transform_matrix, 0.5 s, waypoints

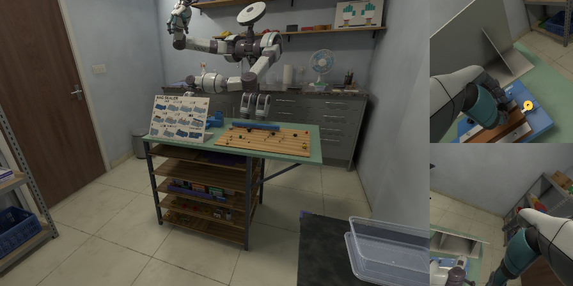R 650 -221 1495, 0 0 -100, 100 0 0, 119, tips 21 -14 152, 30 130 154, 6 130 155. L 700 -173 913, -10 -2 -100, -95 -28 10, 19, tips 22 -38 154, 34 -77 155, 9 -78 155. Base. Camera 1834 1043 1395, -70 -58 -41, -63 78 -4
right matrix: -0.001 1.000 0.000 0.650 1.000 0.001 0.001 -0.221 0.001 0.000 -1.000 1.495; gripper: 0.119; thumb: 0.021 -0.014 0.152; index: 0.030 0.130 0.154; middle: 0.006 0.130 0.155
left matrix: 0.281 -0.955 -0.096 0.700 -0.960 -0.280 -0.019 -0.173 -0.009 0.098 -0.995 0.913; gripper: 0.019; thumb: 0.022 -0.038 0.154; index: 0.034 -0.077 0.155; middle: 0.009 -0.078 0.155
base: 0.000 0.000 0.000

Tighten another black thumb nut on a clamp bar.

right matrix: 0.000 1.000 0.001 0.649 1.000 0.000 0.000 -0.221 0.000 0.001 -1.000 1.495
left matrix: 0.255 -0.962 -0.097 0.700 -0.967 -0.254 -0.016 -0.173 -0.009 0.098 -0.995 0.913; gripper: 0.000; thumb: 0.024 -0.062 0.146; index: 0.032 -0.064 0.151; middle: 0.008 -0.066 0.150
